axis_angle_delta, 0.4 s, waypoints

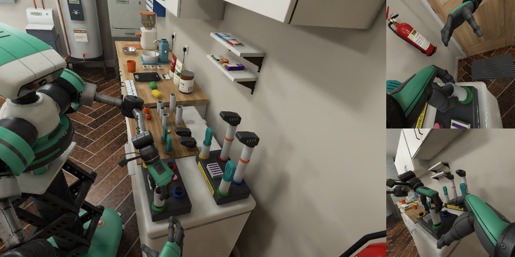R 516 -286 178, -35 82 -45, 71 55 45, 96, tips 15 -12 123, 21 106 124, 4 106 125, -13 107 122, -28 104 102. L 495 -116 152, 1 2 -100, -77 64 0, 33, tips 15 -21 124, 24 -68 125, 6 -70 126, -10 -43 56, -22 -42 51. Base. Camera 551 -627 857, 6 80 -60, 99 2 12

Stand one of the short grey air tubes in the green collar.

right position: 0.0 0.0 0.0; thumb: 0.0 0.0 0.0
left position: 0.0 0.0 -0.9; gripper: 1.7; thumb: 0.1 -1.8 -0.4; index: -0.1 0.8 -0.2; middle: 0.0 1.0 -0.3; ring: 0.0 0.0 0.0; little: 0.0 0.0 0.0
base: 0.0 0.0 0.0
